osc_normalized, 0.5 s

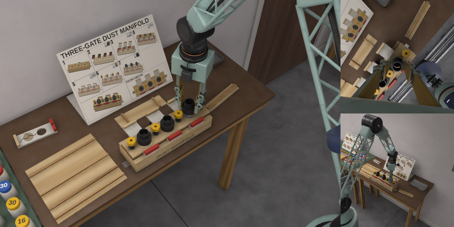R 701 -19 141, 0 0 -100, -87 -49 0, 50. Camera 69 573 1117, 50 -40 -77, -61 -79 1

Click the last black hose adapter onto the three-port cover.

[-0.006, -0.011, -0.033, 0.011, 0.008, 0.000, 0.54]
